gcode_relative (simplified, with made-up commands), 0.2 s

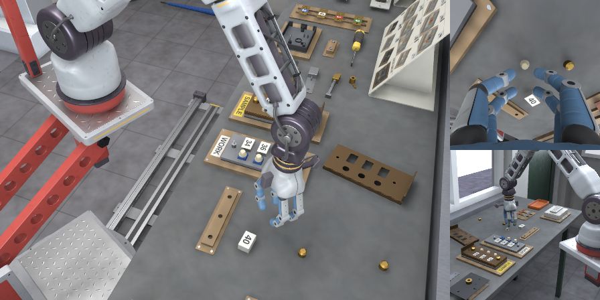R 358 -551 55, -7 1 -100, -28 -96 1, 29, tips 18 -23 147, 18 22 147, -18 22 146, -18 -23 146. Base. Camera -115 -864 830, 49 49 -72, 71 -70 1

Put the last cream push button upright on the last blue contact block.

G91 G1 X-1.1 Y0.0 Z-3.3 A-0.8 B-2.3 C-0.1 S29.2
